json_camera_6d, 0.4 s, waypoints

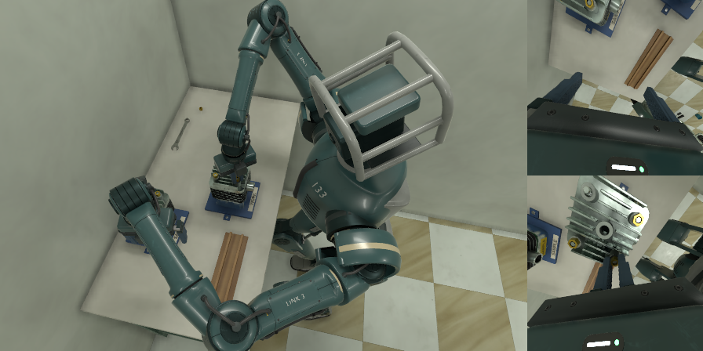R -81 8 971, -1 54 84, 89 -38 26, 12. L -256 154 777, -2 54 84, 100 -1 2, 110. Base. Camera 1016, 1 -54 -84
{"right": {"position": [-0.081, 0.008, 0.971], "rotation": [-0.457, -0.752, 0.475, 0.889, -0.379, 0.256], "gripper": 0.012}, "left": {"position": [-0.256, 0.154, 0.777], "rotation": [-0.018, -0.841, 0.541, 1.000, -0.007, 0.023], "gripper": 0.110}, "base": [0.000, 0.000, 0.000]}

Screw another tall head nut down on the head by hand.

{"right": {"position": [-0.081, 0.008, 0.971], "rotation": [-0.491, -0.737, 0.465, 0.871, -0.407, 0.275], "gripper": 0.027}, "left": {"position": [-0.256, 0.154, 0.777], "rotation": [-0.018, -0.841, 0.541, 1.000, -0.007, 0.023], "gripper": 0.110}, "base": [0.000, 0.000, 0.000]}
